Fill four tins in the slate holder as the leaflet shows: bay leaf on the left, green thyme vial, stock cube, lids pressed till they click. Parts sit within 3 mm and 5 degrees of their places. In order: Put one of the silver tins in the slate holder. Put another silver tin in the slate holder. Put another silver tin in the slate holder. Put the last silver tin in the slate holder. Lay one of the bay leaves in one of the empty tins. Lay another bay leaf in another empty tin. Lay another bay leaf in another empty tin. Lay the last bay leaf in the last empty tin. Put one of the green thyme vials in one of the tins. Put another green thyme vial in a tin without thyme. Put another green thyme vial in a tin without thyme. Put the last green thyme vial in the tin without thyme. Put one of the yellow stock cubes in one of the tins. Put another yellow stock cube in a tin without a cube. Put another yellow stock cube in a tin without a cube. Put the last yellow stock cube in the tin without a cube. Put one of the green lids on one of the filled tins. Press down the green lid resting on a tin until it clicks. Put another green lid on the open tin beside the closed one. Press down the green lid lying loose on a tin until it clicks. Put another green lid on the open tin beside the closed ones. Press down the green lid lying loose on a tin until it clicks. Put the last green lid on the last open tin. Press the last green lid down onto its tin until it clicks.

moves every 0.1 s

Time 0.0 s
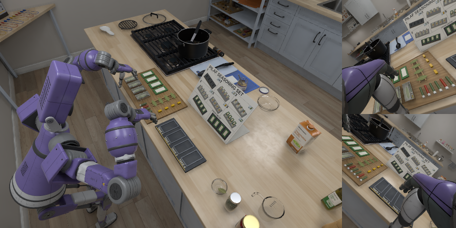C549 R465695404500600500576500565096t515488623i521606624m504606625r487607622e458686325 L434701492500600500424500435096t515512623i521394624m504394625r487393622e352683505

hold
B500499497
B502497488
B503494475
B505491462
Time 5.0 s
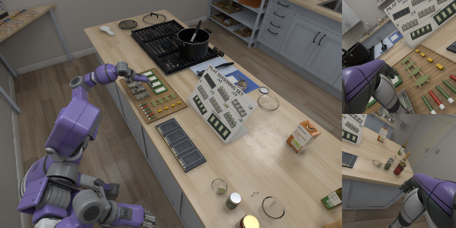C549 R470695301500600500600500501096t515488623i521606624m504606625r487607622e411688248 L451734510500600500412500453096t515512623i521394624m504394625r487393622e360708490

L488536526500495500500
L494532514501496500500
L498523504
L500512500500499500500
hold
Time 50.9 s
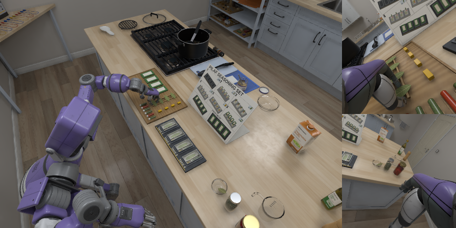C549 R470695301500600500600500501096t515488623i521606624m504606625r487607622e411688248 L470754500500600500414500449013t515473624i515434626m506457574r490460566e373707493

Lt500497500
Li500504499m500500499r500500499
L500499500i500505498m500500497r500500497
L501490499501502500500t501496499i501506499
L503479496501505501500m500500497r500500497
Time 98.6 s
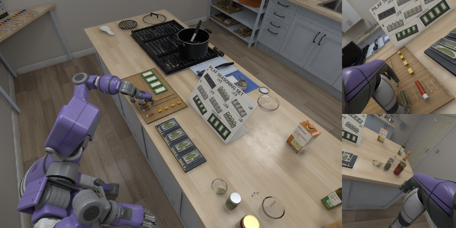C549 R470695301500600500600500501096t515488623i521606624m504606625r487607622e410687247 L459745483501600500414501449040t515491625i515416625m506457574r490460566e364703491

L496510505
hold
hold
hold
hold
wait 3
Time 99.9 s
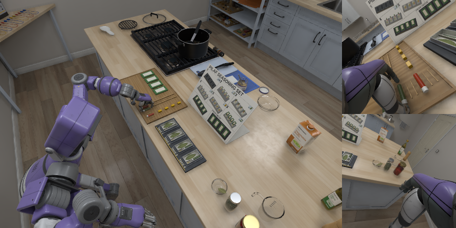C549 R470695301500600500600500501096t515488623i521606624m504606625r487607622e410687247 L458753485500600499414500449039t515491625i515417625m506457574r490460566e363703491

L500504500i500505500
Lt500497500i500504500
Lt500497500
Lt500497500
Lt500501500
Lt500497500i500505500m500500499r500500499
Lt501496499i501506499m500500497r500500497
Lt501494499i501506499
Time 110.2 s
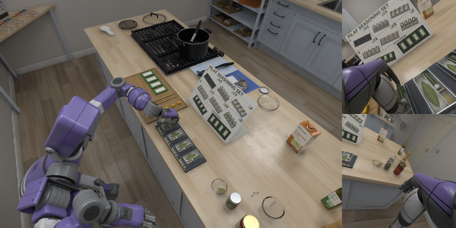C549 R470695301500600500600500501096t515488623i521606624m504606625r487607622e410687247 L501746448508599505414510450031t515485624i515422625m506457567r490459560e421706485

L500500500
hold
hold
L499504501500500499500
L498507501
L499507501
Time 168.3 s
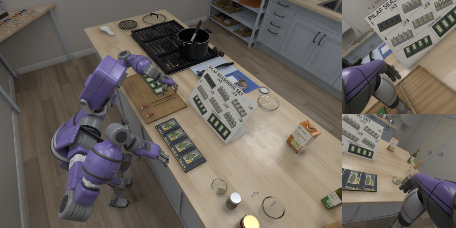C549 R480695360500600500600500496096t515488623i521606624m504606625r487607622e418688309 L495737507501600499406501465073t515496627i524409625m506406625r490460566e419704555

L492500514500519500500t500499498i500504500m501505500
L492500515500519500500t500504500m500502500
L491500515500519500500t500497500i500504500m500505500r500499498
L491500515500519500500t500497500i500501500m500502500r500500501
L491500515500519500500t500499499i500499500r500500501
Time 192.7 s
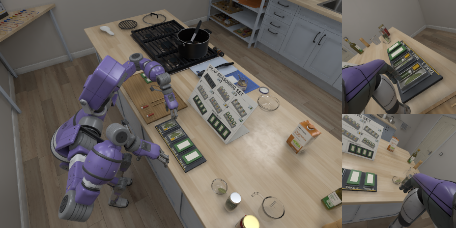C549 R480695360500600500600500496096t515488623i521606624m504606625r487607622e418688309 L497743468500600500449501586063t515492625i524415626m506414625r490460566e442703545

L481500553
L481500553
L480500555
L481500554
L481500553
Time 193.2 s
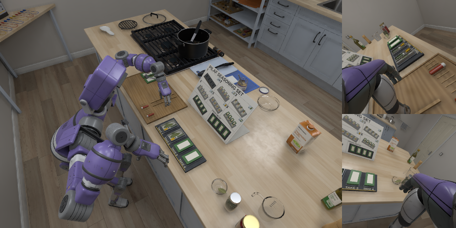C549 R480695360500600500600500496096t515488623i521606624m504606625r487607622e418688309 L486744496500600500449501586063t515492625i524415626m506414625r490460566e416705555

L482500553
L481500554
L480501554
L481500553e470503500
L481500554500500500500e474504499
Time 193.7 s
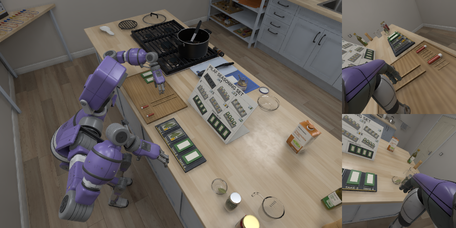C549 R480695359500600500600500496096t515488623i521606624m504606625r487607622e418688309 L475743524500600499449501586063t515492625i524415626m506414625r490460566e395705557

L481500552e478503498
L481500554e482501498
L481501553e490502499
L482501552
L482504550
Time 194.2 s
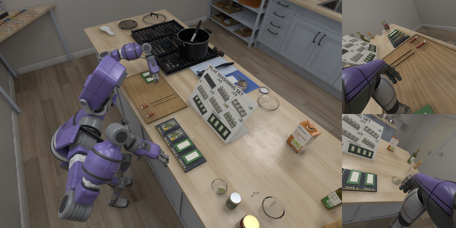C549 R480695359500600500600500496096t515488623i521606624m504606625r487607622e418688309 L465744552501600499449502586063t515492625i524415626m506414625r490460566e387707556

L484507546
L490512531
L495515516
L499511506
hold
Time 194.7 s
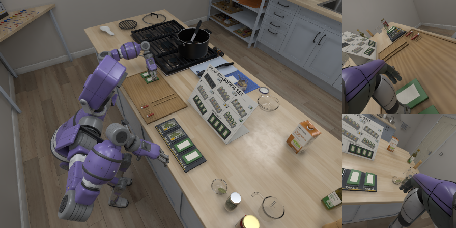C549 R480695359500600500600500496096t515488623i521606624m504606625r487607622e418688309 L460749564501600499449501586063t515492625i524415626m506415625r490460566e386706556

hold
hold
L500506500
L500512499
L500514500500501500500
L500511500t500498500i500501500m500503500
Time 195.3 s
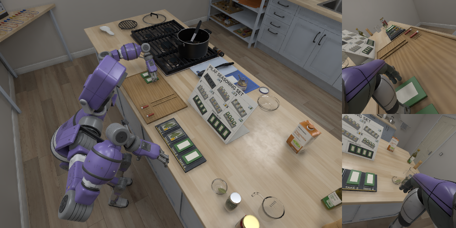C549 R480695359500600500600500496096t515488623i521606624m504606625r487607622e418688309 L460753564500600499450501587063t515492625i524415626m506415625r490460566e386707556

L500507500i500507500m500509500
L500504499t500501500i500510500m500510500
L500503500i500505500m500505500
hold
Lt500490500i499504499m500503499r500500499
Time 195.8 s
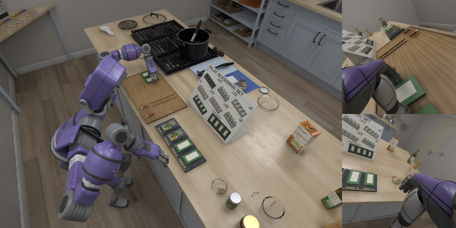C549 R480695359500600500600500496096t515488623i521606624m504606625r487607622e418688309 L461754564501600499450501587056t515493625i524422626m506422625r490460566e386707556

Lt501481498i499509498m500508498r500500497
L499501501t501473497i499512498m500511497
L500491499r500500497
L502479495t502473496i499513498m499513497r500500497
L506472482500500501500e501501500
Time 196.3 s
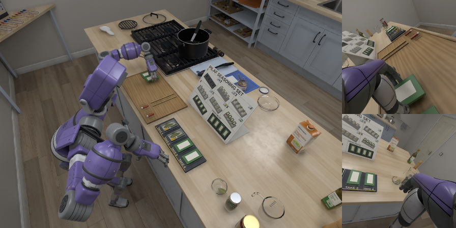C549 R480695360500600500600500496096t515488623i521606624m504606625r487607622e418688309 L461749562500600500450500587052t515490625i524424625m506424625r490459561e386706556

L511473466r500499497e501503500
L516483455
L518493450500500500500
L518498447500500501500r500499497
L518499446
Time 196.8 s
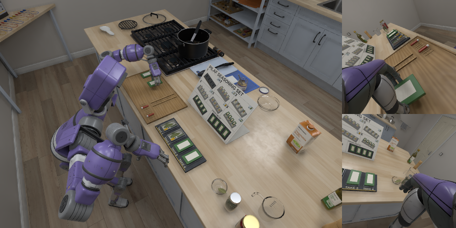C549 R480695359500600500600500496096t515488623i521606624m504606625r487607622e418688309 L470742538498600501450498587051t515490625i524424625m506424625r490458557e389706556

L519500447500499500500
L519501447500500500500
L519501447500500501500
L518500446
L518500447
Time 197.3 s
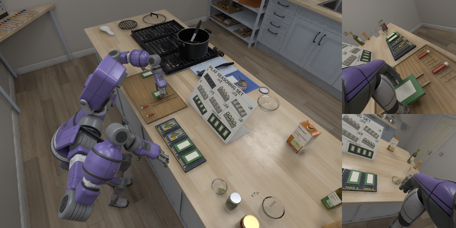C549 R480695360500600500600500496096t515488623i521606624m504606625r487607622e418688309 L479743512497600502450497586051t515490625i524424625m506424625r490458556e402705557

L518500448500500500500
L518500448
L518500447500500500500
L518500447e547497487
L518500447500500500500e546494484
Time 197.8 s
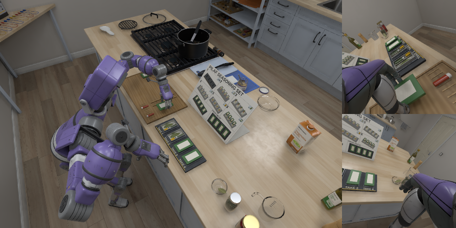C549 R480695360500600500600500496096t515488623i521606624m504606625r487607622e418688309 L489743485496600502450496586051t515490625i524424625m506424625r490458556e425705553

L519500447500500500500e549494478
L519500447500500501500e548495474
L518500447
L518500448
L518501448500499500500
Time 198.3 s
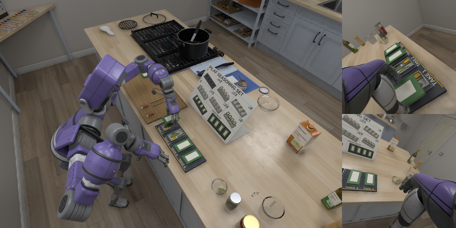C549 R480695360500600500600500496096t515488623i521606624m504606625r487607622e418687309 L500743454494600503450494586051t515490625i524424625m506424625r490458556e451702539

L518500448e538494461
L518501449500500500500
L516501455
L512503465500500500500
L508506480
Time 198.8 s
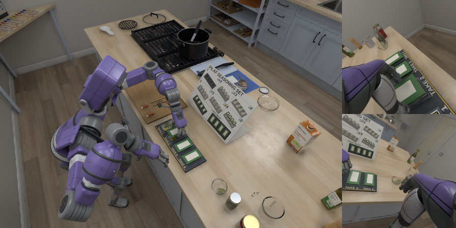C549 R480695359500600500600500496096t515488623i521606624m504606625r487607622e418688309 L508744431493600504450493586051t515490625i524424625m506424625r490458556e468701519

L504505491
hold
hold
hold
hold
L499504501
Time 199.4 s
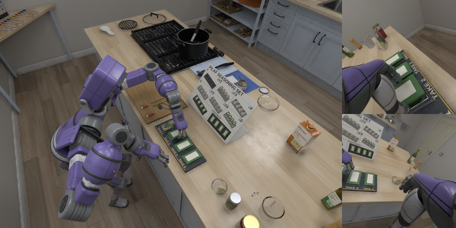C549 R480695359500600500600500496096t515488623i521606624m504606625r487607622e418688309 L509745430493600503449494586051t515490625i524424625m506424625r490458556e469701517

L499509502501501501500
L499510502
L499507501t501474496r500499500
L497503501
L495501502500500499500
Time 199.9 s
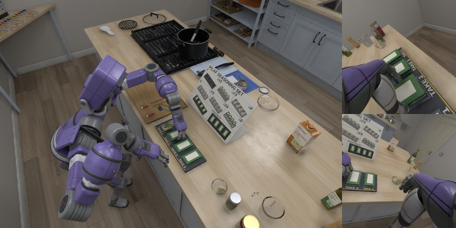C549 R480695359500600500600500496096t515488623i521606624m504606625r487607622e418688309 L508748431492600504450492586051t515490625i524424625m506424625r490457556e469703517

L495503502498500496500
L497505502496500493500
L499504501497501495500e495502509
L501501500t501481498i499510499m500510498e499499502
Lt500493500i500504500m500504500e501497498
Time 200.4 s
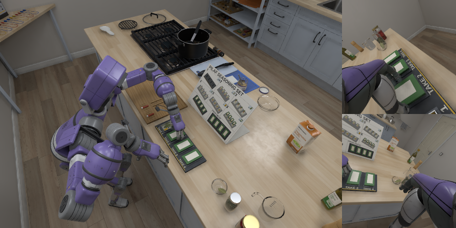C549 R480695360500600500600500496096t515488623i521606624m504606625r487607622e418688309 L507750431500600501451499587052t515490625i524423625m506424625r490457556e467704521

Lt500501500i500499500m500499500
Lt500501500
Lt500501500i500498500m500498500
Lt500502500i500498500m500498500
Lt500504500i500493500m500493500r500501501
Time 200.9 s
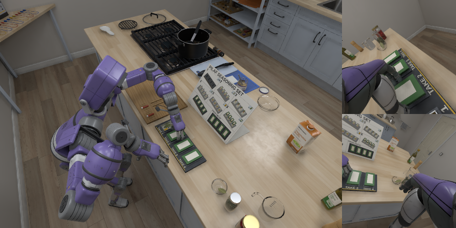C549 R480695359500600500600500496096t515488623i521606624m504606625r487607622e418688309 L507750431499600501451499587057t515493625i524421626m506421626r490457556e467704520

Lt500503500r500501505
Lt500499500r500503507
Lt500497500r500502507
L500499500
L500496500r500500503
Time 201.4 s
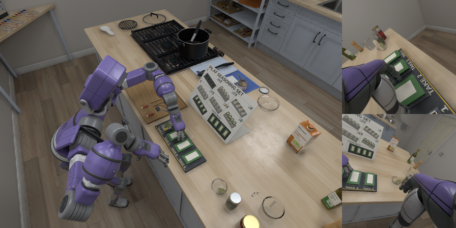C549 R480695359500600500600500496096t515488623i521606624m504606625r487607622e418688309 L507750431499600501451499587063t515493625i524415626m506415626r490460564e467704520

L500494500t500498500i500502500m500503500
L500493501500499499500t500493500i500508500m500509500
L499495502499498499500t500489500i500512500m500512500
L499497502t500489500i500512500m500512500
Lt500490500i499506500m500506500
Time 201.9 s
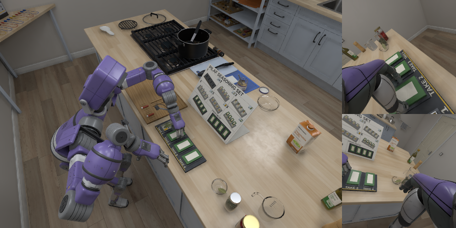C549 R480695360500600500600500496096t515488623i521606624m504606625r487607622e418688309 L507747431500600500449500586041t515483625i524426626m506427626r490460566e466703521

Lt500499499m500502499
L500500500t501491498i499507499m500506498r500500498
Lt500500499i500501500m500501500r501500500
L500501500t501492499i500504499m500504499r500500499
L500503500t500501501i501498500m500498501r500500501
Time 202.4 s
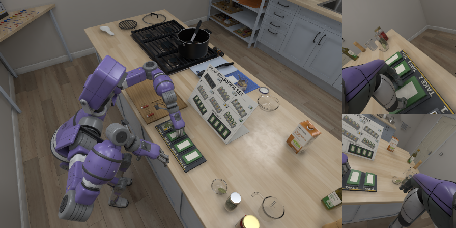C549 R480695359500600500600500496096t515488623i521606624m504606625r487607622e418688309 L507747431500600500449500586029t515476623i523432625m506432625r490460565e466703521

L500507500500500501500
L500509500
L500511500
L499515500m500498501
Lt499502501i500498501m501497501
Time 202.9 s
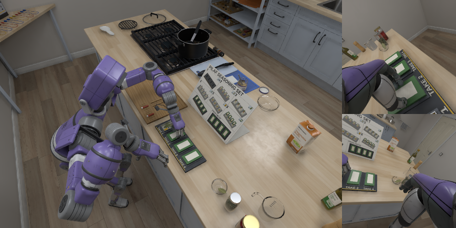C549 R480695360500600500600500496096t515488623i521606624m504606625r487607622e418688309 L507748431500600499449501586028t515475624i524432625m506432625r490460566e466704521

Li500497501
Lm501497501
L500515501i500496501m500497501
L500513501
L500506501t499503501m500496501
L500498502t500506501i500493501m500494501
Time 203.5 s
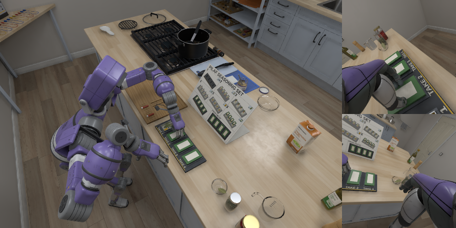C549 R480695359500600500600500496096t515488623i521606624m504606625r487607622e418688309 L507748431499600500449500586029t515475624i523431625m506430625r490460566e466704521

L497491508t500514500i500486500m500487500
L494486518t500517499i500481499m500483499
L488489532t500512499i500489499m500489499
L484494544t500505500i500497500m500497500e471498535
L482498552e463499539
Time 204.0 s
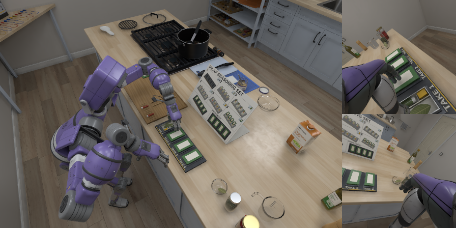C549 R480695359500600500600500496096t515488623i521606624m504606625r487607622e418688309 L501743447500600500449500586064t515492624i523414625m506414625r490460566e458702532

L481499552
L481500553
L481501553
L481501553
L481500553
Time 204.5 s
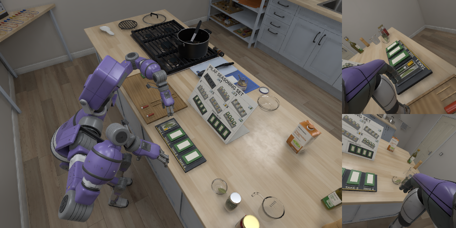C549 R480695359500600500600500496096t515488623i521606624m504606625r487607622e418688309 L491743474500600499449501586063t515492624i523414625m506415625r490460566e434704549

L481500554
L481500553
L482500552
L482500552
L482500552
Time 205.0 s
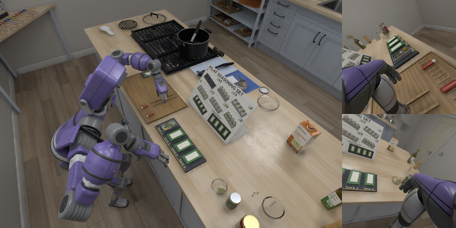C549 R480695359500600500600500496096t515488623i521606624m504606625r487607622e418688309 L481743499500600499449501586063t515492624i523414625m506415625r490460566e408705557

L481500553e462502502
L481500553e466506501
L481500553e470504498
L482500553e475502498
L482501552
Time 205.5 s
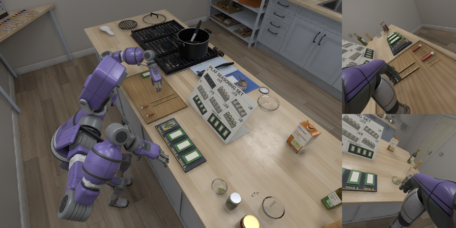C549 R480695359500600500600500496096t515488623i521606624m504606625r487607622e418688309 L470743530500600499449501586063t515492624i523414625m506415625r490460566e390706556

L482500553501501500500
L482500552
L481500553
L481501553
L482501553
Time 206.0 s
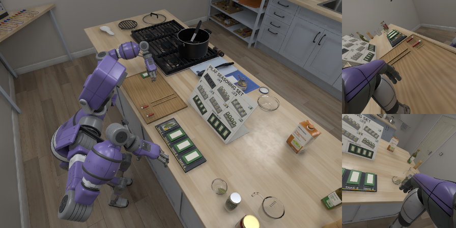C549 R480695359500600500600500496096t515488623i521606624m504606625r487607622e418688309 L459743558501600499450501587063t515492624i523414625m506415625r490460566e383706555

L483501552e506502501
L484503549
L485507545
L490512531
L495515516
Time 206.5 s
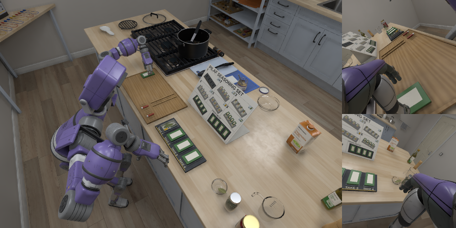C549 R480695360500600500600500496096t515488623i521606624m504606625r487607622e418688309 L452747579501600499450501587063t515492624i523414625m506415625r490460566e387706556

L499511506
hold
hold
hold
hold
Le499494499
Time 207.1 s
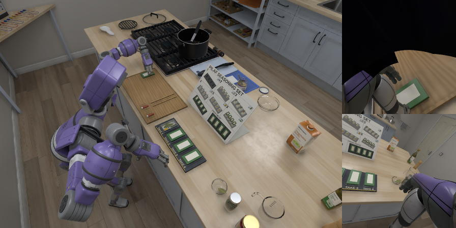C549 R480695359500600500600500496096t515488623i521606624m504606625r487607622e418688309 L451749580500600500450500587063t515492624i523414625m506415625r490460566e388706556

Le500488500
Le499487499
Le499489499
Le500488499
L500500500499500500500e502486499
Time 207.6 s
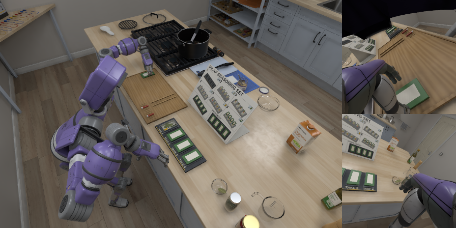C549 R480695359500600500600500496096t515488623i521606624m504606625r487607622e418688309 L451749580500600500450500587063t515492624i523414625m506415625r490460566e388700556

Le503486499
Le501487498
hold
hold
L500502500
